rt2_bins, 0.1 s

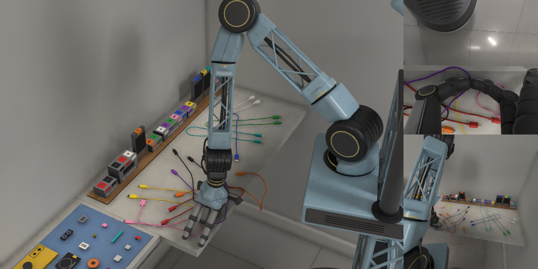R 486 90 825, 7 8 -99, 26 96 10, 0, tips 0 -12 158, 30 121 160, 0 8 161, -30 124 157. Base. Camera 116 1435 2290, 22 -76 -61, -96 -27 -2

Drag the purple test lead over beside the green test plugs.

0 128 128 132 128 128 128 255 128 129 127 128 128 128 128 126 126 128 127 128 128 128 128
